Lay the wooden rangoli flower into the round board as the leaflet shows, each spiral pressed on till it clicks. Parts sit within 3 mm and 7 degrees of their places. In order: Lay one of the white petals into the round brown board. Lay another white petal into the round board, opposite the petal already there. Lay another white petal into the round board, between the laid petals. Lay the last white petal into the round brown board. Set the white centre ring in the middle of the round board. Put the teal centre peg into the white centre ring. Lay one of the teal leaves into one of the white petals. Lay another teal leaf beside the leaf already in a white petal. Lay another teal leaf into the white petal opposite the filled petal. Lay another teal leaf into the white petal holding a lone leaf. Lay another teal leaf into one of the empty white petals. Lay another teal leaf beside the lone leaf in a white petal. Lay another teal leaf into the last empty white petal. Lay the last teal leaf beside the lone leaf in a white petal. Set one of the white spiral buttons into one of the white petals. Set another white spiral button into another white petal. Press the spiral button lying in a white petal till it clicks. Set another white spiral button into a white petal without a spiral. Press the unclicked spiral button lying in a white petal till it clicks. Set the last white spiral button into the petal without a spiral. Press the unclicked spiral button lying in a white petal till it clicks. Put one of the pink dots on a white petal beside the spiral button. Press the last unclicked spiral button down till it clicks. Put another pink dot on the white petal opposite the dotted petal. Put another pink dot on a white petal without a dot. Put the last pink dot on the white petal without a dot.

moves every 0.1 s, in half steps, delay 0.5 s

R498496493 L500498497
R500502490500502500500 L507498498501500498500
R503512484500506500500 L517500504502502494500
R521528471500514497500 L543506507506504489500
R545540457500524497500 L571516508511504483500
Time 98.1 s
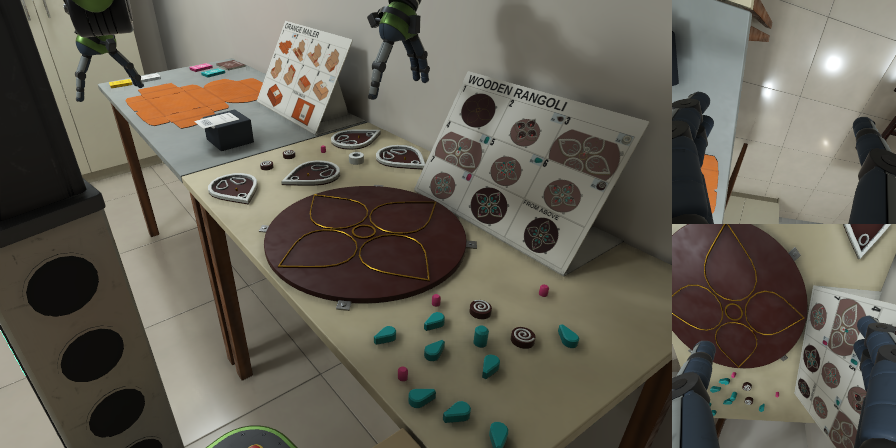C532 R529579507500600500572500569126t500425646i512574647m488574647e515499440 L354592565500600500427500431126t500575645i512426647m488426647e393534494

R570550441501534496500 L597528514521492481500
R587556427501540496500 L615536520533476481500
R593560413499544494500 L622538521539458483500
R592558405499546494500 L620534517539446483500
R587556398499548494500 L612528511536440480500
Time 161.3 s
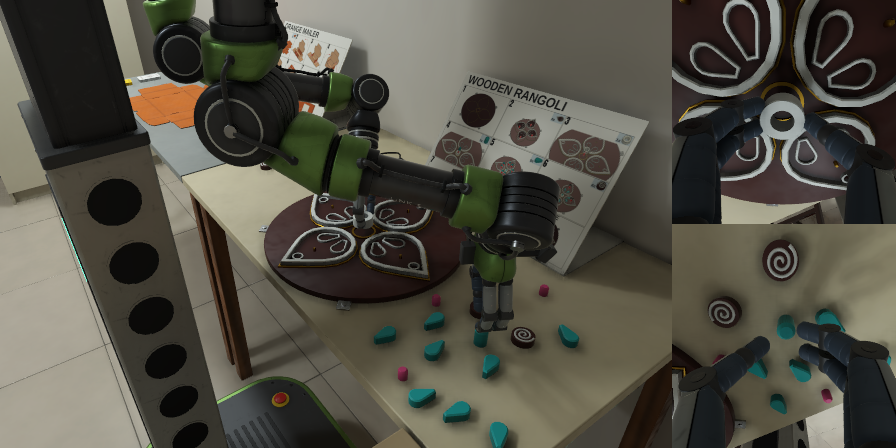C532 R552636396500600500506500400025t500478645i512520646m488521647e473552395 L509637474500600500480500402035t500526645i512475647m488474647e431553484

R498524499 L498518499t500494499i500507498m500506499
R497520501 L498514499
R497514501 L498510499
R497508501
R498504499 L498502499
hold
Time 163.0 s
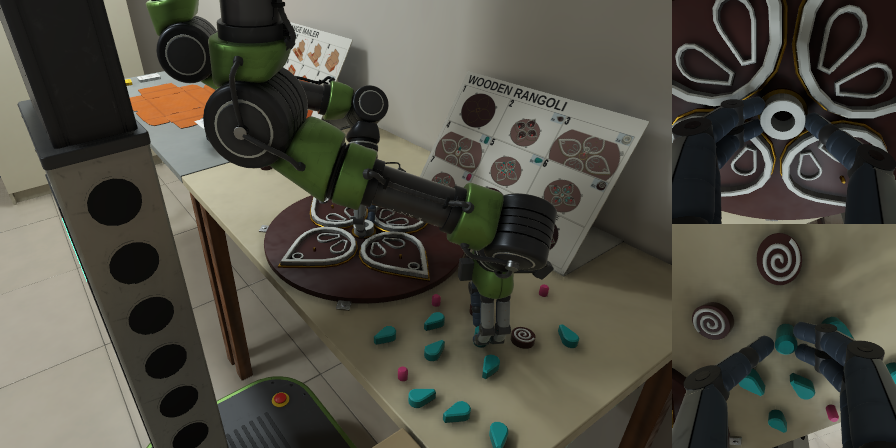C532 R552643396500600500506500400017t500482645i512517646m488517647e476552394 L510642474502600501480501402037t500528645i512474647m488474647e433553484

Rt500506498i500497499m500495498
R498488499 L497488501
R498468499 L497468501
R495442513i500496499 L488454521500496500500
R491420541 L473448556500486500500
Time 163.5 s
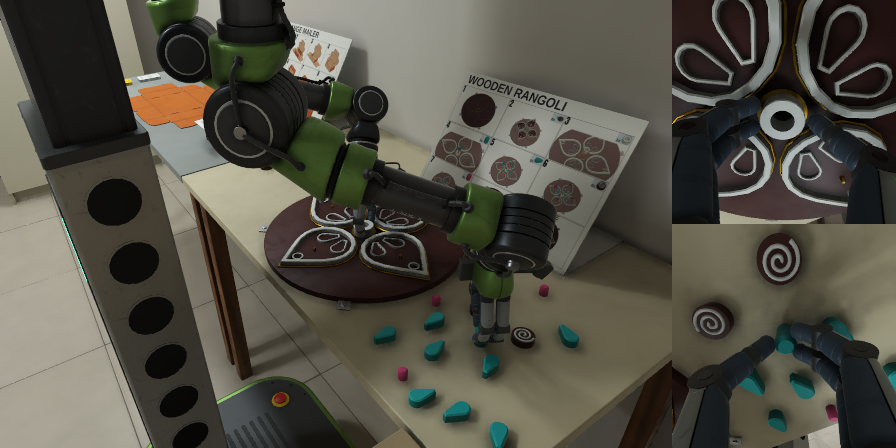C532 R552643396500600500506500400014t500484646i512514647m488515647e476552394 L509642474502600501480501402044t500531645i512470647m488470647e433553484

R482422577 L454458594502476501500
R471446610 L443474617502470501500
R457472630 L439488629500466500500
R444490636 L436496634500462500500
R436496634 L438500635502458501500
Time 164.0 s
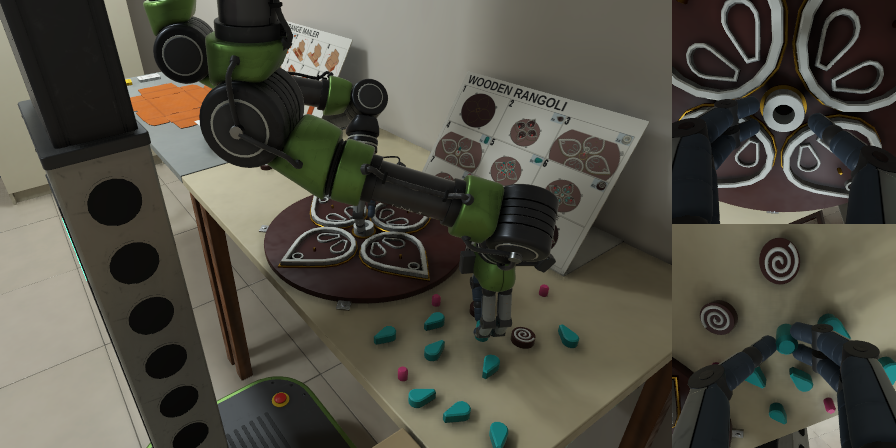C532 R552638397500600500506500400012t500485645i512514647m488515647e474552395 L509638475502600501481501402045t500531645i512470647m488470647e431553484

R430500633 L436500634501454503500
R425500630 L439500633501454503500
R419500629 L438500635502452501500
R415500627 L438500635502452501500
R412500625 L437500637502452501500
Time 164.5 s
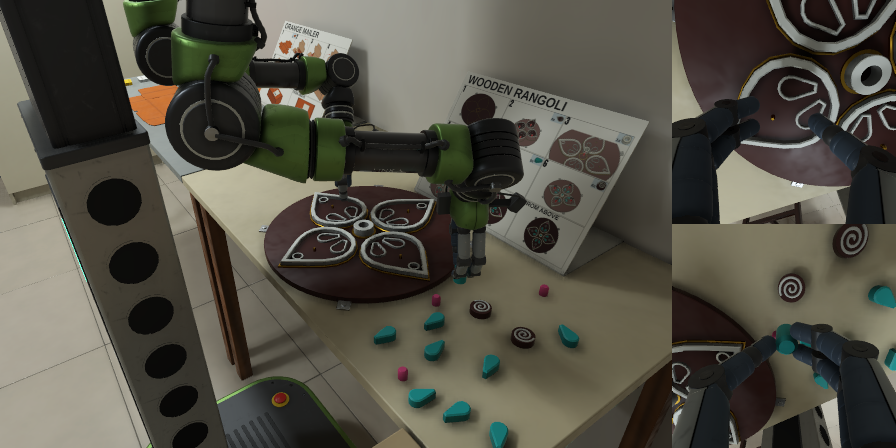C532 R546627420500600499506499400012t500485645i512514647m488515647e464551389 L498632500502600500503500400045t500531645i512469647m488470647e421553483

R412502620 L437500637501452503500
R409506617 L437500637501454503500
R421516600 L440500636501456503500
R439528576 L440500636502458501500
R463528546 L439504633502460501500
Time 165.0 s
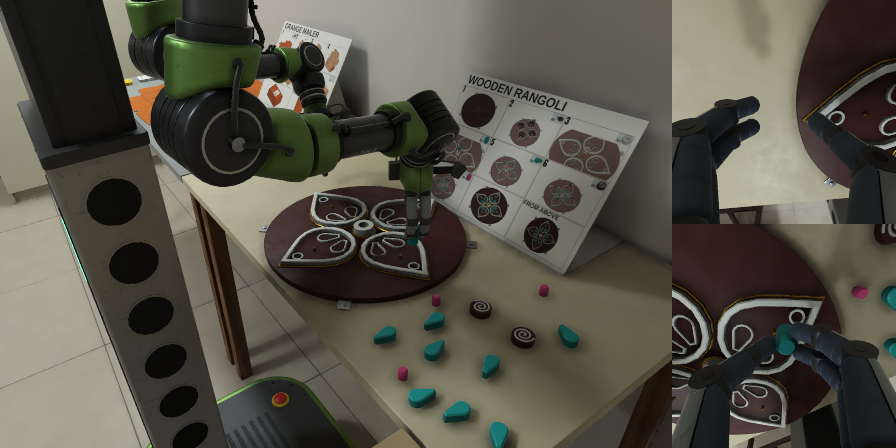C532 R531627446500600499506499400012t500485645i512514647m488515647e468550376 L486632527501600500535499406045t500531645i512469647m488470647e423553483

R481518521 L439510629502464501500
L449522607502470501500
R498502499 L465536574502478501500
R499500497 L480538539502486501500
L491524516
